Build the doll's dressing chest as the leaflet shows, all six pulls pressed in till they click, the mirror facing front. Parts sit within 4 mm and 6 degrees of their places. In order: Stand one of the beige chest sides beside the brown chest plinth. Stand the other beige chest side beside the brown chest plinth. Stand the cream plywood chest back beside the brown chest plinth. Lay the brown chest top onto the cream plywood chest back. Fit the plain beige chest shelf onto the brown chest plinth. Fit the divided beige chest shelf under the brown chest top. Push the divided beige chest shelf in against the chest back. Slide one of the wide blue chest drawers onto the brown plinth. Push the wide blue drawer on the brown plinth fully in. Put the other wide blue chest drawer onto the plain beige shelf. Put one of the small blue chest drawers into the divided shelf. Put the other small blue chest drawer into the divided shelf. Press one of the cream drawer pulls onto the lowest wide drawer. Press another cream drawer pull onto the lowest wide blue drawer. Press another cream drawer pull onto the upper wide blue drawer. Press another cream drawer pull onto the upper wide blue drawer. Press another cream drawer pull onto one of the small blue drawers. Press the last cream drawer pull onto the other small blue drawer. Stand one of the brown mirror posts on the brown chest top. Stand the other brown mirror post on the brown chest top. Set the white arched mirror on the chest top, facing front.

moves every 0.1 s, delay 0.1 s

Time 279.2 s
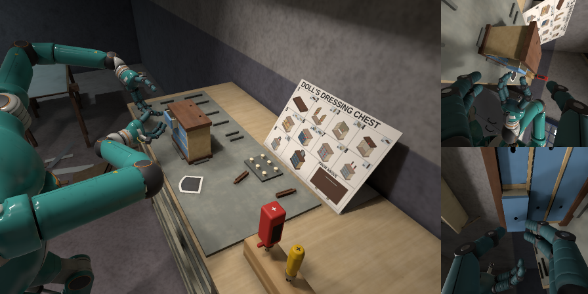C537 R446636477564501577498600499029t500477646i512524646m488522646e456619376 L434627498569549447540413472109t500564646i512437646m488437646e325583504

Rt500505500i500496500m500496500
Rt500505500i500496500m500496500
Rt500505500i500496500m500496500
Rt500505500i500496500m500496500
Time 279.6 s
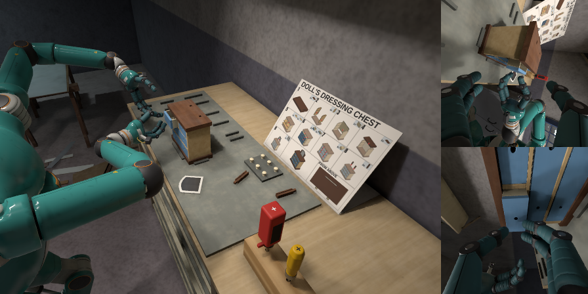C537 R446636477564501577498600499018t500483646i512520646m488517646e456619376 L434627498569549447540413472109t500564646i512437646m488437646e325583504

Rt500505500i500496500m500496500
Rt500505500i500496500m500496500
Rt500503500i500496500m500495500
Ri500496500m500495500
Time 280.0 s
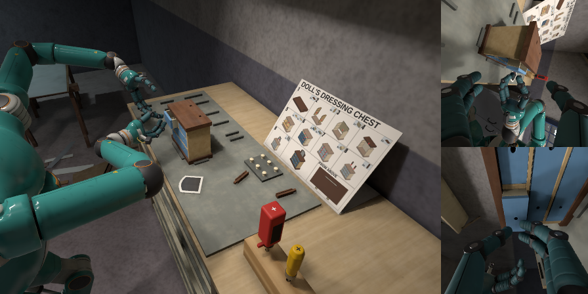C537 R446636477564501577498600499008t500489646i512515646m488513646e456619376 L434627498569549447540413472109t500564646i512437646m488437646e325583504

Ri500496500
Ri500496500m500498500
Rt500503499i500499500
Rt500501500i500498500
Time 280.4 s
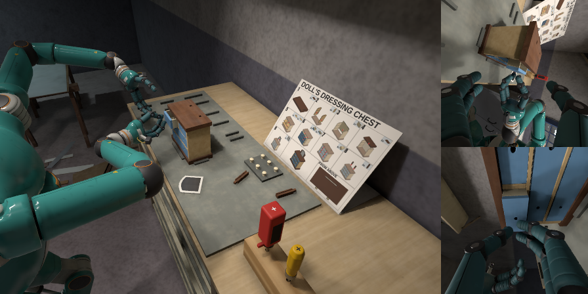C537 R446636477564501577498600499003t500490645i512511646m488509646e456619376 L434627498569549447540413472109t500564646i512437646m488437646e325583504

R499500500t500499500
Rt500499500
Rt500499500
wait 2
R501500500
R503500501
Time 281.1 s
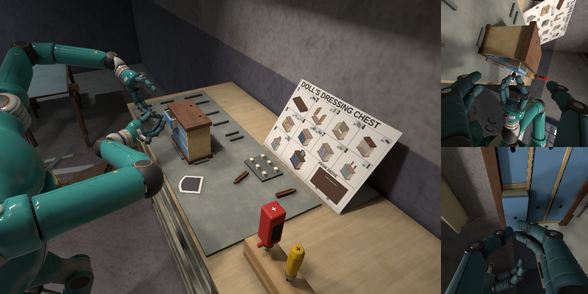C537 R446636477563501577498600499003t500489645i512510646m488509646e456619376 L434627498569549447540413472109t500564646i512437646m488437646e325583504

R505500502e501496500
R505500503
R505500503
R505500502
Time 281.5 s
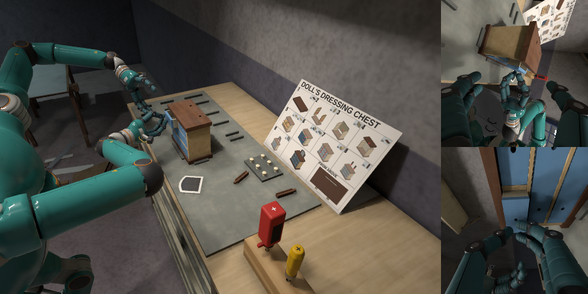C537 R448636478564501577498600500003t500489645i512510646m488509646e456618376 L434627498569549447540413472109t500564646i512437646m488437646e325583504

R505500502
R505500502
R505500502
R505500502
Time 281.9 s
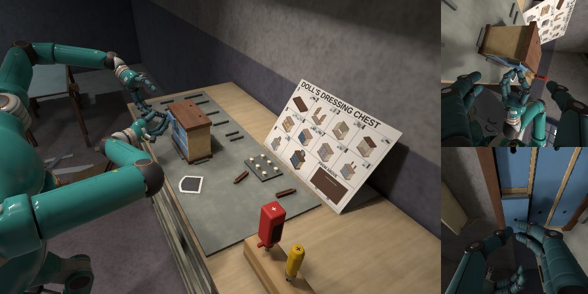C537 R450636479564501577498600499003t500489645i512510646m488509646e457618375 L434627498569549447540413472109t500564646i512437646m488437646e325583504

R505500503
R504500503
R504500502
R505500502
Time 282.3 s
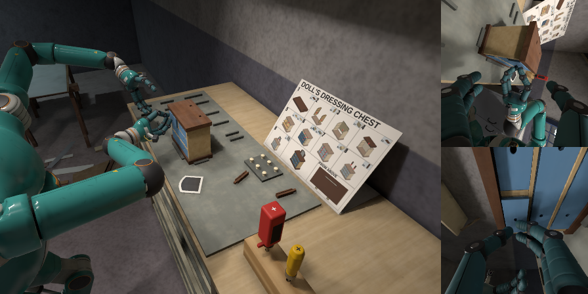C537 R452636480563501577498600499003t500489645i512510646m488509646e457618375 L434627498569549447540413472109t500564646i512437646m488437646e325583504

R505500502
hold
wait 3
R499500499
R496499498
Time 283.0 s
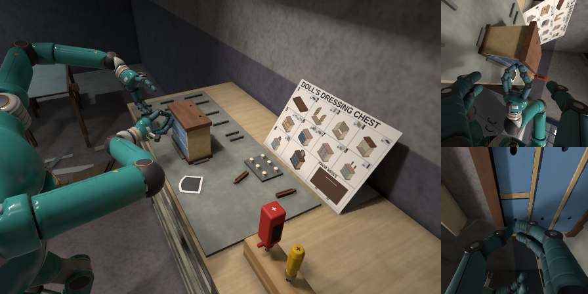C537 R453636480564501577498600500003t500489645i512510646m488509646e457618375 L434627498569549447540413472109t500564646i512437646m488437646e325583504

R492498496
R487497494
R485497492
R486498493
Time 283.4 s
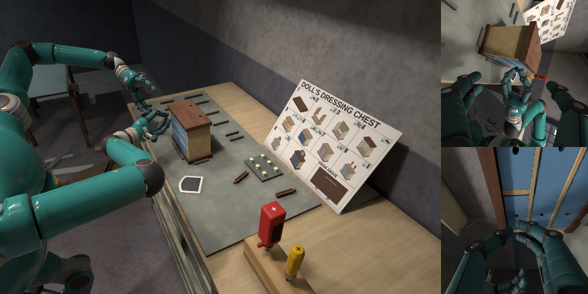C537 R449635478563501577498600499003t500489645i512510646m488509646e457618375 L434627498569549447540413472109t500564646i512437646m488437646e325583504

R489498495
hold
hold
hold
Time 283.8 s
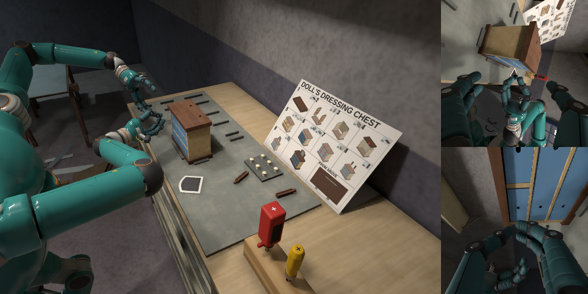C537 R446634476564502577498600499003t500489645i512510646m488509646e456618376 L434627498569549447540413472109t500564646i512437646m488437646e325583504

B501499504
B504498514
B507497529
B511496543
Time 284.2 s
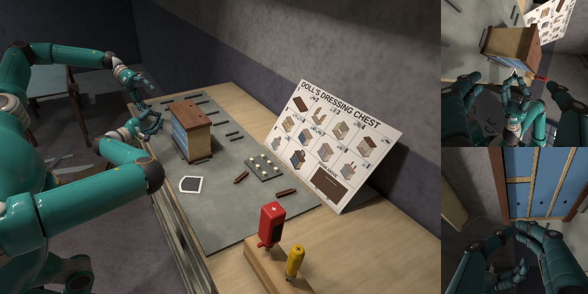C537 R443634480560501580498600499003t500489645i512510646m488509646e457618380 L430627501571549450541413474109t500564646i512437646m488437646e320583503

B514496556
B517495565
B518494571
B519494573
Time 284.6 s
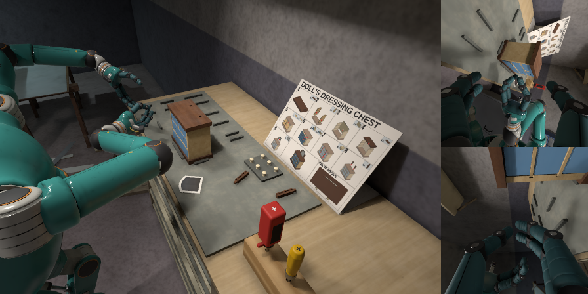C537 R427634497545501590499600499003t500489645i512510646m488509646e460618401 L410627515580549464545413482109t500564646i512437646m488437646e303583496

B518495572
B517495567
B515495559
B512496548
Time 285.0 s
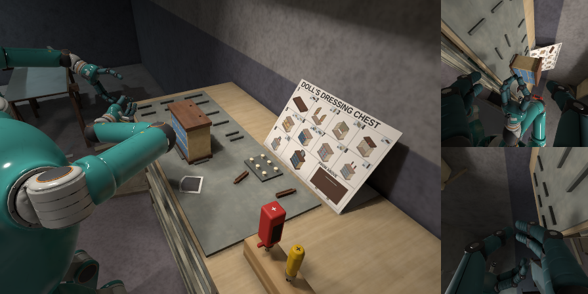C537 R407635511526502597499600499003t500489645i512510646m488509646e458618424 L387627525585549481548413491109t500564646i512437646m488437646e285583485

R500500499 B508497534
B505498519
hold
hold
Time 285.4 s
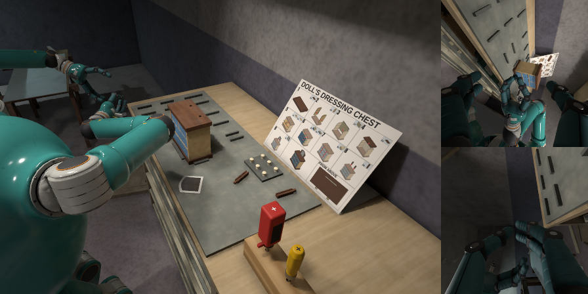C537 R399635514519501598499600499003t500489645i512510646m488509646e456618431 L378627528586549486548413494109t500564646i512437646m488437646e280583481

hold
hold
hold
hold
R506495497498500502500t500492500i500508500m500508500
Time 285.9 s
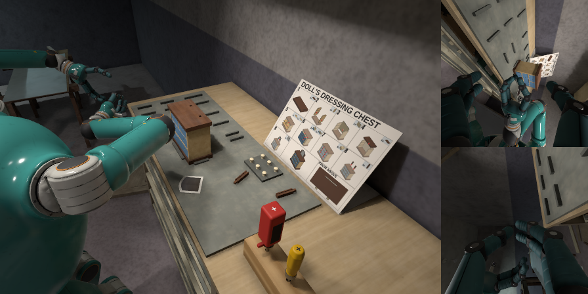C537 R399635514519501598499600499003t500489645i512510646m488509646e457618431 L379627528586549486548413494109t500564646i512437646m488437646e280583481

R513489493497500505500t500489500i500510500m500511500
R525481489494501509500t500491500
R535473484491502512500
R544465480489502515500m500502500
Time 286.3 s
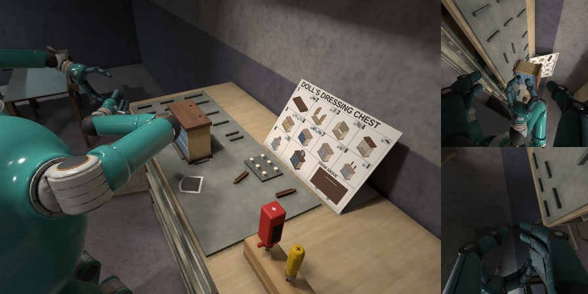C537 R407629511519510598489599492022t500480645i512519646m488519646e468613427 L379627528586549486548413494109t500564646i512437646m488437646e280583481

R550461477487502518500
R553459476487503518500
R552459476487504518500
R552459477486505518500
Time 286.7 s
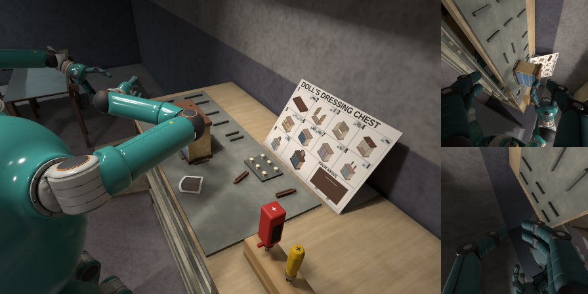C537 R428613500517532593464590475024t500479645i512520646m488520646e487603413 L379627528586549486548413494109t500564646i512437646m488437646e280583481

R552459477486505517500
R553460476486506517500
R554464475485508518500
R556474474484509518500
